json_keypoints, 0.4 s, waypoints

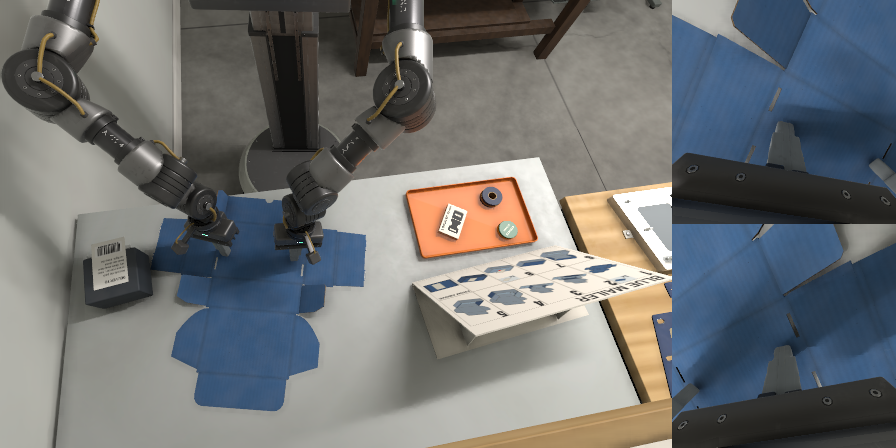R 599 -139 21, 27 11 -96, -29 -94 -19, 0. L 614 39 21, 24 -16 -96, 12 -98 19, 0. Base. Camera 862 101 910, -35 5 -94, 2 100 4
{"right": {"points": [566.2, -151.9, 135.4, 601.5, -129.3, 22.5, 595.7, -148.1, 18.7]}, "left": {"points": [585.0, 57.4, 135.8, 615.3, 29.0, 22.8, 613.0, 48.5, 19.0]}, "base": [0.0, 0.0, 0.000]}

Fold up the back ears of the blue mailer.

{"right": {"points": [566.0, -151.3, 130.2, 601.2, -128.4, 17.3, 595.3, -147.6, 13.5]}, "left": {"points": [584.4, 58.2, 130.4, 614.9, 29.6, 17.5, 612.5, 49.1, 13.7]}}
